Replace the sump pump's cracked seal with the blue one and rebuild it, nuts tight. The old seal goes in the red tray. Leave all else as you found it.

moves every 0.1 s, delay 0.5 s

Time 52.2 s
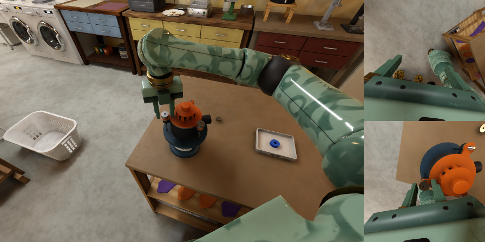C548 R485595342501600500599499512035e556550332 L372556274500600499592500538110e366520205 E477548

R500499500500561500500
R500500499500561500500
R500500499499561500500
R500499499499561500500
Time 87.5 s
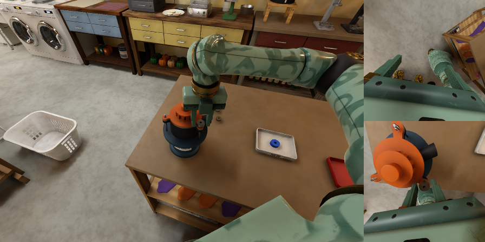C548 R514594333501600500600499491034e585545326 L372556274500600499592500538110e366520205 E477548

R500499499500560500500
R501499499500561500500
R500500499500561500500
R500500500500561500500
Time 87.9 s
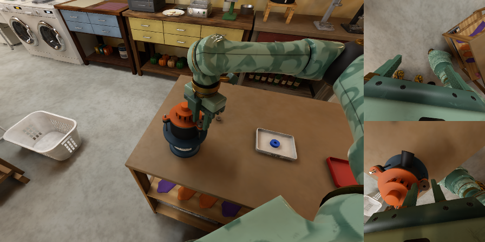C548 R514594333501600500555499417034e586539326 L372556274500600499592500538110e366520205 E477548

R500499500500561499500e499491500
R500499500500561499500
R500500499500561500500
R500499499500560500500
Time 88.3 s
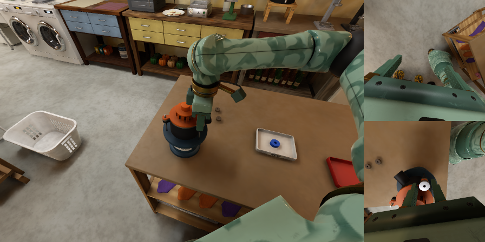C548 R514594333501600500469500405034e586534326 L372556274500600499592500538110e366520205 E477548

R500499500500554500500
R500499500500546500478
R500500500500527500500
R500500499500510500500
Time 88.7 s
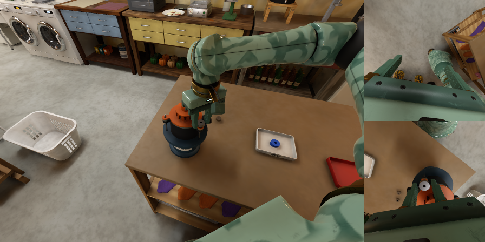C548 R514594333501600500406501465034e585529326 L372556274500600499592500538110e366520205 E477548

hold
R500500500500497500500
R500500500500482500500
R500500500500466500500
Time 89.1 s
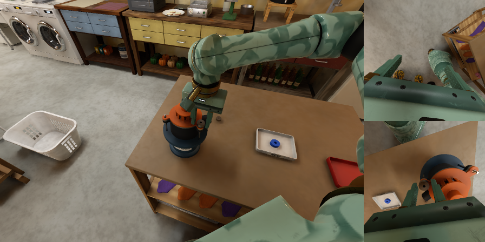C548 R514594333501600500409501542026e585525326 L372556274500600499592500538110e366520205 E477548

R500500500500453500500
R500500500500447501500
R500500500500444501500
R500500500500443501500
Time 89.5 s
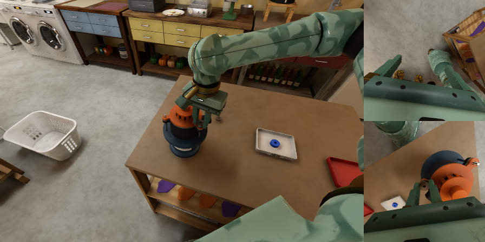C548 R514594332501600500413501549023e585524326 L372556274500600499592500538110e366520205 E477548

R500500500500443501500
R500500500500443501500
R500499500500443501500
R500499500499443501500
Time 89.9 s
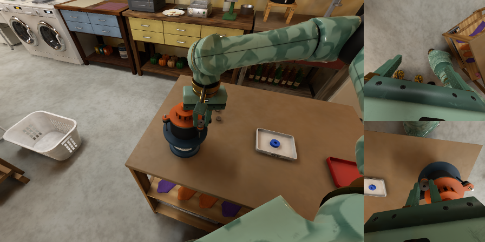C548 R514594333501600500401501489023e585528326 L372556274500600500592500538110e366520205 E477548

R500500500499443501500
R500500500500443501500
R500500500500443501500
R500500500499443500500
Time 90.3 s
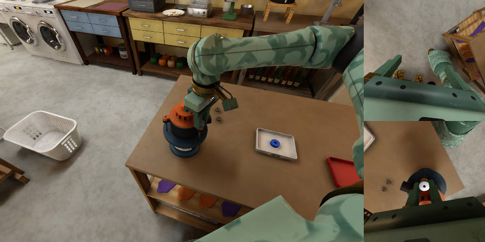C548 R514594333501600500442501418023e586533326 L372556274500600500592500538110e366520205 E477548

R500500500499443500500
R500500500499443501500
R500500500499443501500
R501500500500443500500
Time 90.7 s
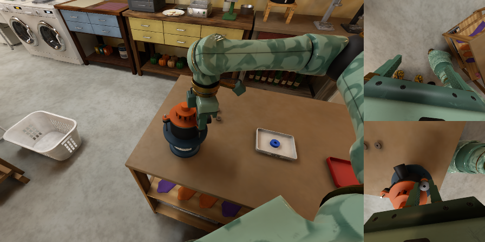C548 R514594333501600500522500403023e586537327 L372556274500600500592500538110e366520205 E477548

R501500500500443500500
R500500500500443500500
R500500500500442501500e498517498
R500500500499443501500
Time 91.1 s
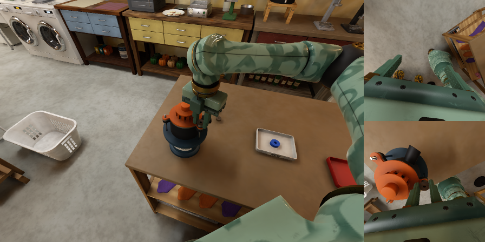C548 R514594333501600500587499451023e586542326 L372556274500600500592500538110e366520205 E477548

R501500500500443500500
R500500500500443500500
R500500500500443500500
R501499500500447500500
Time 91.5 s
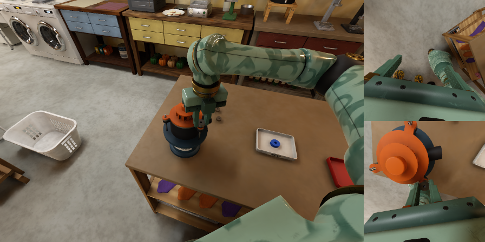C548 R514594333501600500594498533023e585547326 L372556274500600499592500538110e366520205 E477548

R501499500500464500500
R500498500500482500500
R500497500500493500500
hold
